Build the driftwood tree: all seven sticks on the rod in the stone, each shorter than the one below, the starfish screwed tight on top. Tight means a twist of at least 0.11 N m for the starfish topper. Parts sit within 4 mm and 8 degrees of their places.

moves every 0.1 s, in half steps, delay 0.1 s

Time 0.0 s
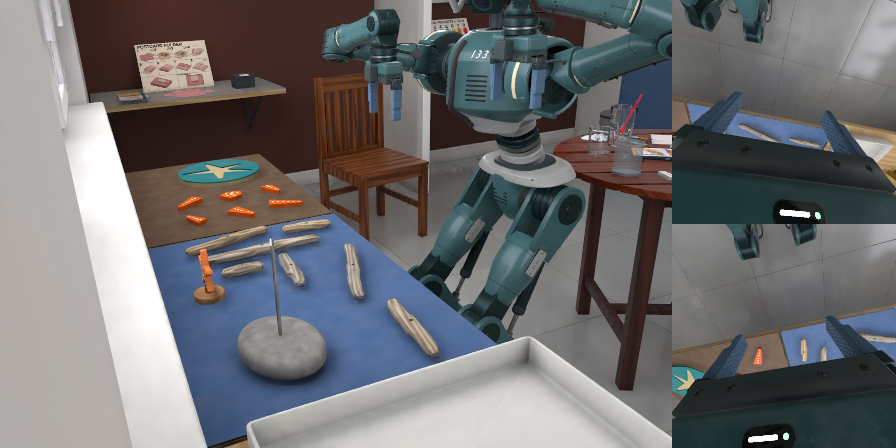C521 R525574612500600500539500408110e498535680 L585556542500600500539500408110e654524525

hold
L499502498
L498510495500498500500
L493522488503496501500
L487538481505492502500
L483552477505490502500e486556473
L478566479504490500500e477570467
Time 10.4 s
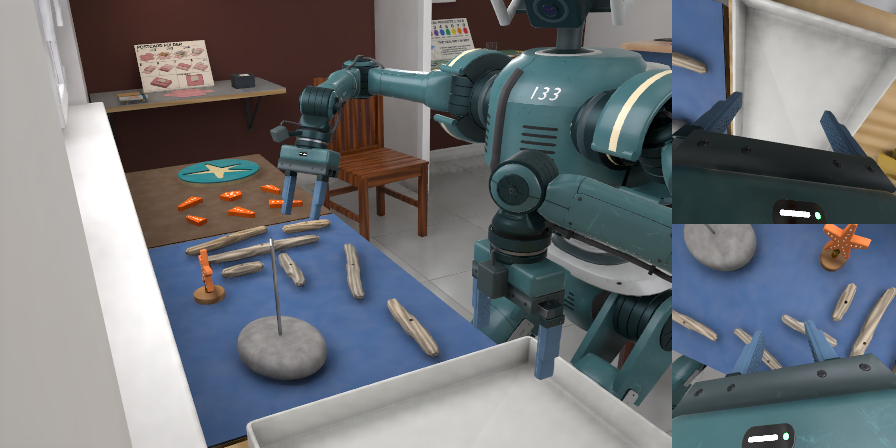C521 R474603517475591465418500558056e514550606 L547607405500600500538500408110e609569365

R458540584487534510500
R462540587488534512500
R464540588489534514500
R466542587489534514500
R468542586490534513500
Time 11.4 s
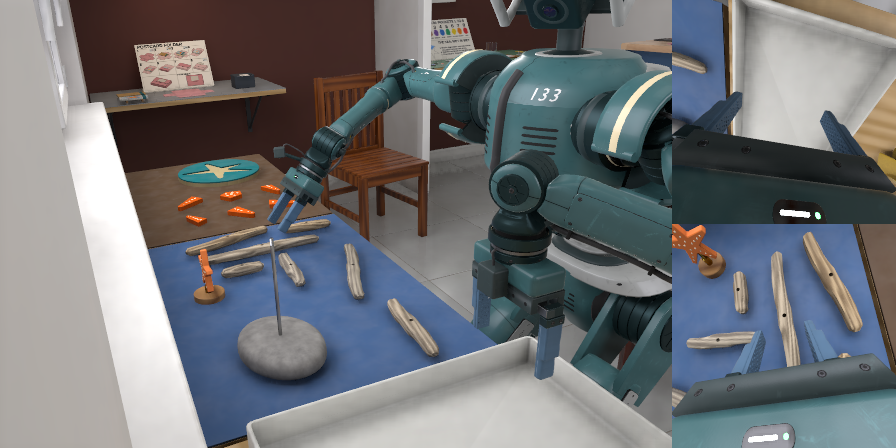C521 R459622554442577473458500591056e539553620 L547607405500600500538500408110e609570365

hold
hold
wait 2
R497504497
R492512492
R484526488
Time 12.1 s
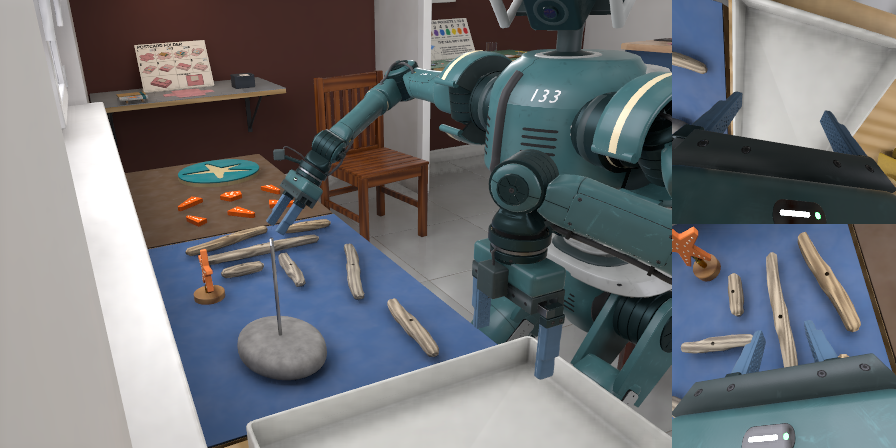C521 R458624554441576473458500591056e538554619 L547607405500600500538500408110e609570365

R478534484
R477538482e455502478
R476536484e458502479
R480526489e467502484
R489518494e481504491
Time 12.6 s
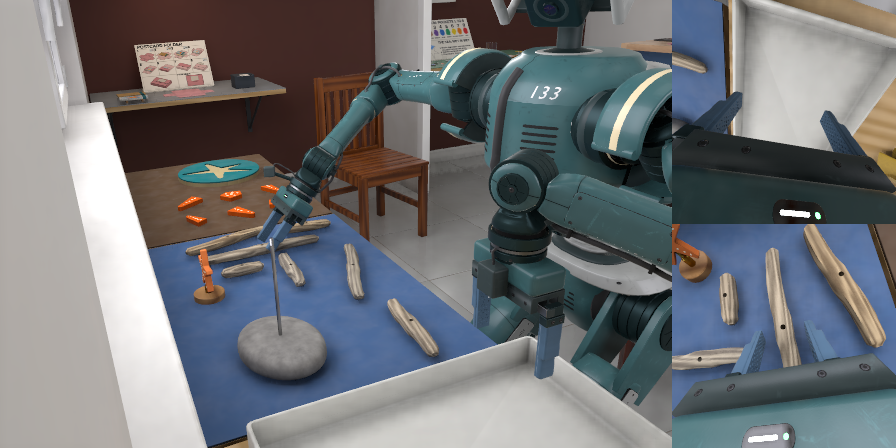C521 R452633550442577473458500591056e527555615 L547607405500600500538500408110e609569365

R494506496e491502495
Re496500500
hold
R500500500500500500460
R500500500502500499460
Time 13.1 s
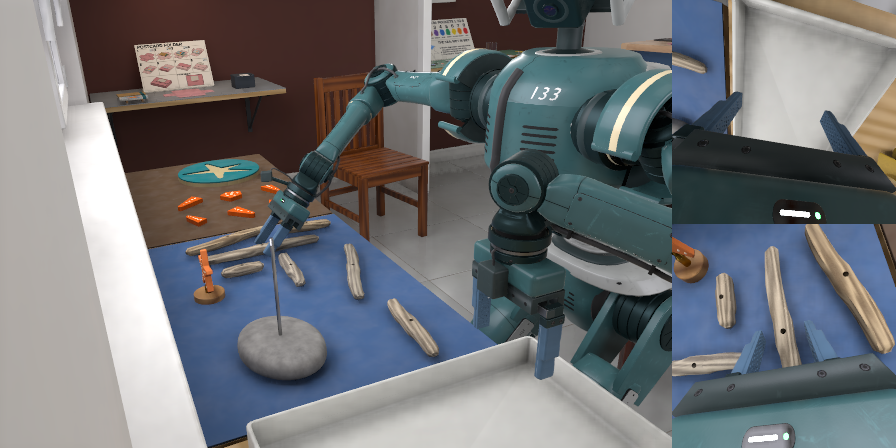C521 R451634550442577473458500591051e526555614 L547607405500600500538500408110e609569365

R500500500502500499461
hold
hold
hold
hold
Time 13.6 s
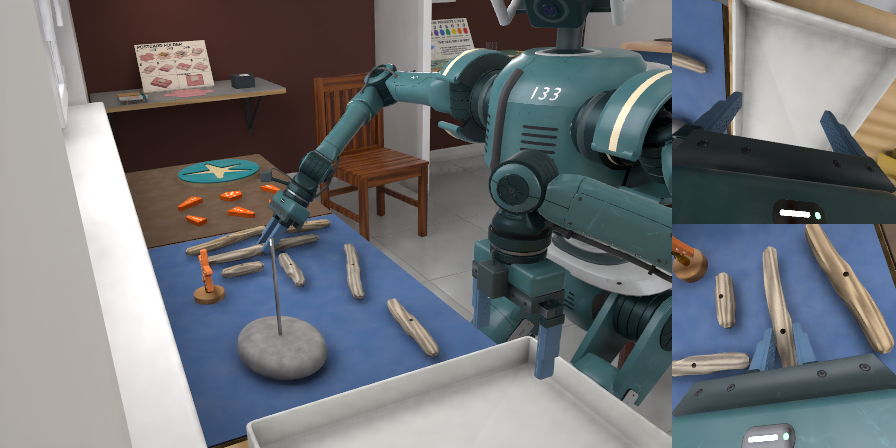C521 R451634550442577474458500591024e526555614 L547607405500600500538500408110e609569365

hold
R502490499
R505478496500498500500
R511458486500494500500
R518442477500488500500
R528430464500476500500
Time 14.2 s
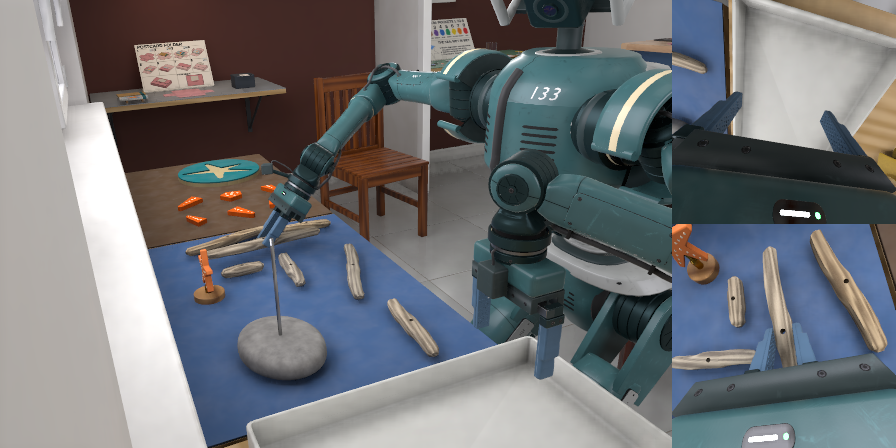C521 R454626547443577471454500589024e529554616 L547607405500600500538500408110e609569365

R536426452500468500500
R540426441500464500500
R540428437500462500500
R538432433500462500500
R539434430499462498500
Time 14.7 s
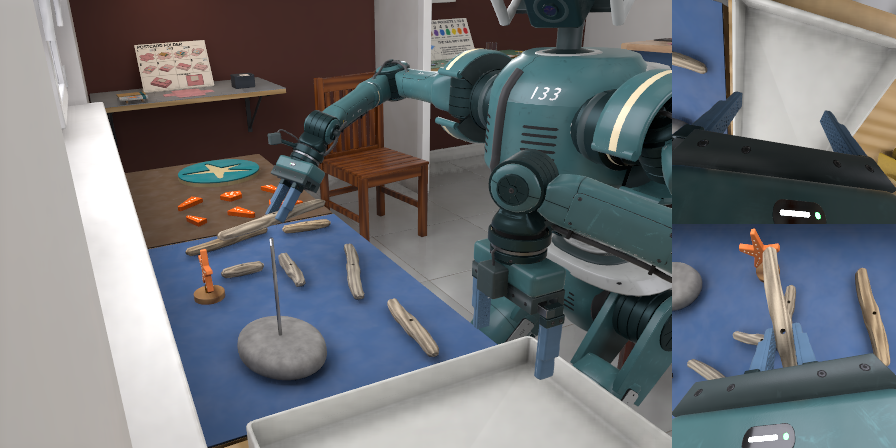C521 R463606532455577455429499570024e531553617 L547607405500600500538500408110e609569365

R538438427499464498500
R537440425500464500500
R535444421498464501500
R535446419498462501500e450478465 Le502500499
R531450416500462500500
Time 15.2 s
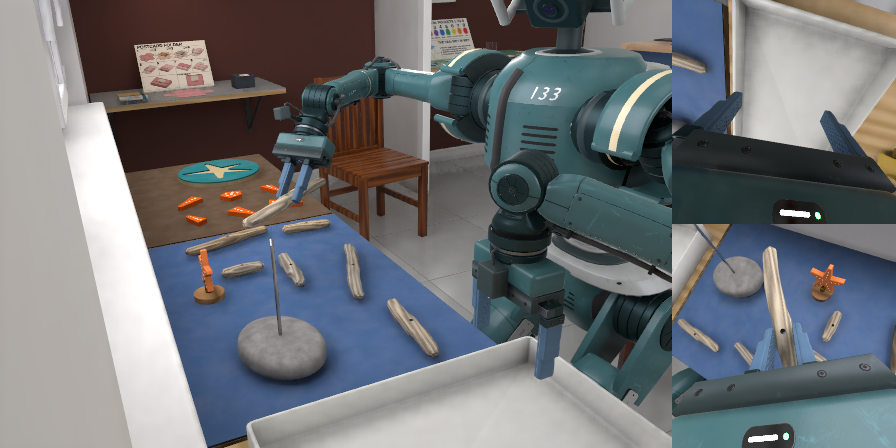C521 R473591511473577442409500542024e521549610 L547607405500600500538500408110e609569365

R528452415500464500500
R529458413499464498500
R526460410500464500500
R523466407500464500500
R520472406498464501500e445474419
